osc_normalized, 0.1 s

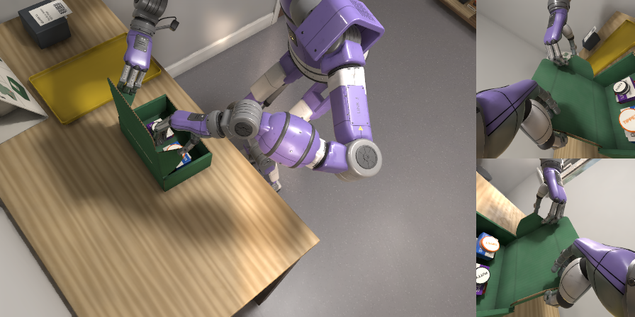R 562 15 220, 48 12 -87, 32 90 29, 36, tips 15 19 124, 21 70 125, 4 71 125, -12 69 122. L 530 224 219, 49 3 -87, -56 77 -29, 37, tips 15 -18 124, 21 -70 125, 4 -70 125, -13 -75 122. Base. Camera 758 765 1201, -32 -39 -87, -88 45 13

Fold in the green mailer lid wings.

[-0.002, 0.001, 0.089, 0.000, 0.000, 0.000, 1.00, 0.007, 0.064, -0.024, -0.001, -0.038, -0.013, 0.000, -0.022, -0.006, 0.000, 0.011, 0.000, 0.001, 0.001, 0.087, 0.000, 0.000, 0.000, 0.80, 0.006, -0.101, -0.034, -0.003, 0.065, -0.019, -0.001, 0.036, -0.009, 0.000, -0.007, 0.000, 0.000, 0.000, 0.000]
